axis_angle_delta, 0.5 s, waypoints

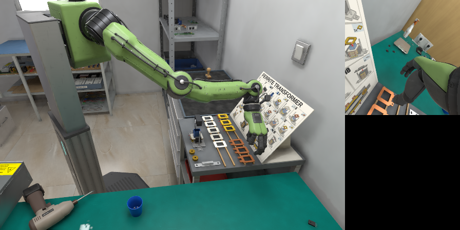R 396 -662 952, -8 3 -100, -53 -85 2, 64, tips 15 7 124, 24 86 126, 6 86 125, -10 40 66. Base. Camera -266 -961 1519, 53 65 -54, 77 -64 -1

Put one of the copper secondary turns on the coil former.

position: 0.0 0.0 -5.6; rotation: -0.50 0.83 -0.24 0.3; gripper: 6.4; thumb: 0.0 0.1 0.0; middle: 0.0 0.0 0.0; ring: 0.0 -0.1 -0.1
